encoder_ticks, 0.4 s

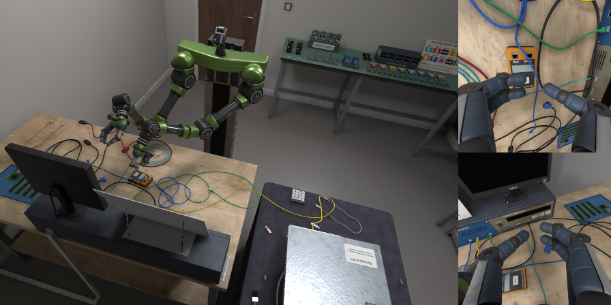R joints 26 40 116 48 -97 91, 690 -411 1140, 82 -26 -50, -30 -95 0, 17, tips 0 -18 145, 12 17 147, -12 16 147. L joints -43 57 62 -25 -70 -153, 681 -260 986, 24 -7 -97, 94 -23 25, 24, tips 0 21 129, 12 -20 130, -12 -20 130. Torso joints 480. Base. Camera 1526 355 2107, -70 -11 -70, -24 97 8
2344,2504,3363,2589,944,3082,17,0,-18,145,12,17,147,-12,16,147,1557,2700,2758,1766,1249,306,24,0,21,129,12,-20,130,-12,-20,130,480,0,0,2048

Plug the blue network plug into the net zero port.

2343,2504,3364,2588,944,3083,17,0,-18,145,12,17,146,-12,16,147,1558,2698,2760,1767,1249,305,24,0,21,129,12,-20,130,-12,-20,130,480,8,-78,2049
